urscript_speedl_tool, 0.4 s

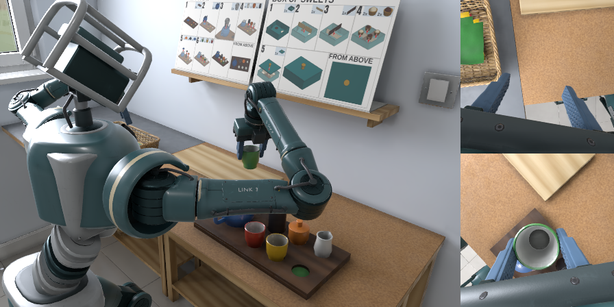R 63 420 969, -8 94 34, 96 -1 26, 55. L -376 407 1255, 24 97 11, 45 -1 -89, 77. Base. Camera 631, 0 40 92, 100 -1 0

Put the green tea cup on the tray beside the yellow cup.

speedl(in_tool([-0.164, 0.021, -0.058, 0.02, 0.00, -0.05]), a=5) # right
rq_move(149) # right
speedl(in_tool([0.000, 0.000, 0.000, 0.00, 0.00, 0.00]), a=5) # left
rq_move(76) # left
set_base([0.000, 0.000, 0.000])
